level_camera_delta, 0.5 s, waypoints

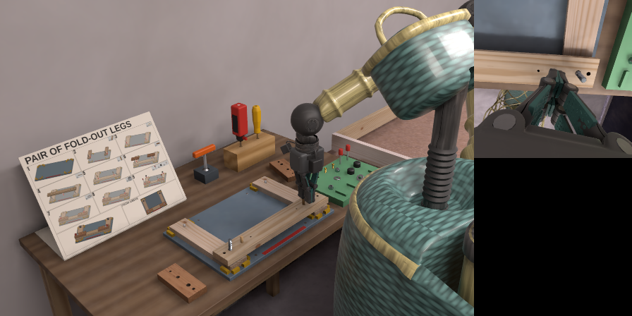R 155 768 1243, 0 100 1, 87 -1 50, 0. Camera 862, -2 46 89, 100 5 0

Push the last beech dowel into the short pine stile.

R501524500
